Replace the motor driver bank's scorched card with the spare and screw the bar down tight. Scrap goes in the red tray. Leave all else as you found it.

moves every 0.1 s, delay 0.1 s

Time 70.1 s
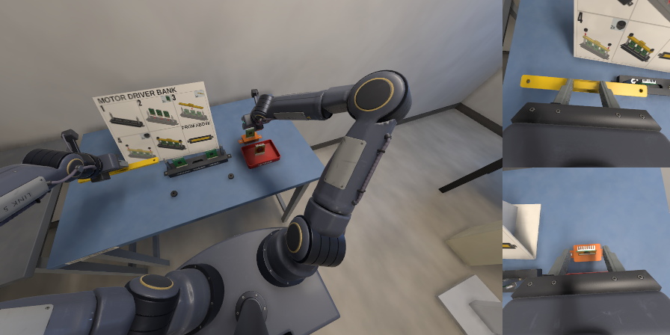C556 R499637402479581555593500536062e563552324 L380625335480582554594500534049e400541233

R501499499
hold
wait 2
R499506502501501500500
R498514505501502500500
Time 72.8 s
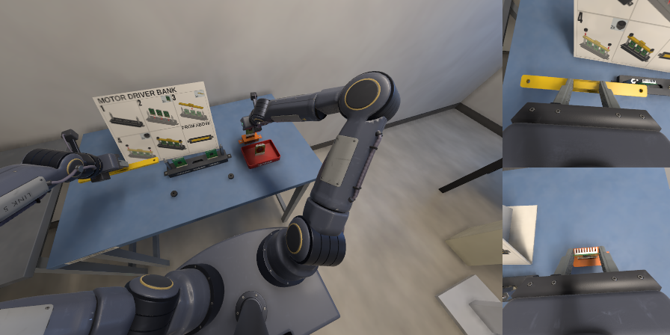C556 R498638404480580556594500534047e561553326 L380625335480582554594500534049e400541233

R489455491
R477459484
R465468477
R458482471
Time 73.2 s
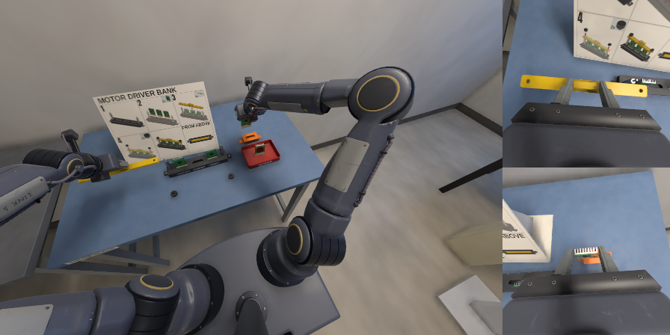C556 R487621397480580556594500534047e559548320 L380625335480582554594500534049e400541233

R455493468e479498505
R453498467
R454499469
R454500468
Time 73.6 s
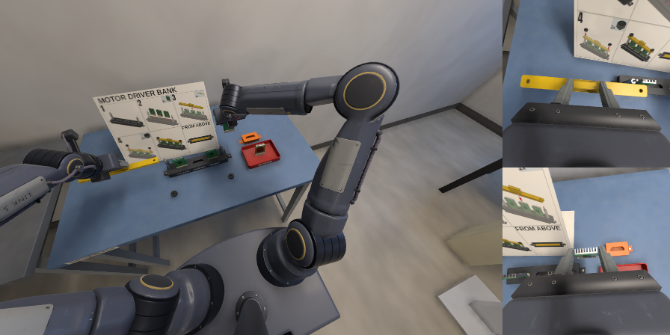C556 R468620384480580556594500533047e549547322 L380625335480582554594500534049e400541233

R455500468
R454499467
R454499468
R454501468
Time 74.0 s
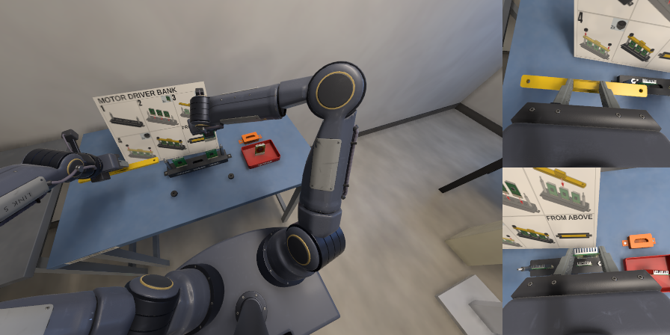C556 R451620373480580556594500533047e535548324 L380625335480582554594500534049e400541233

R461512473
R474528481
R487538491
R496539496
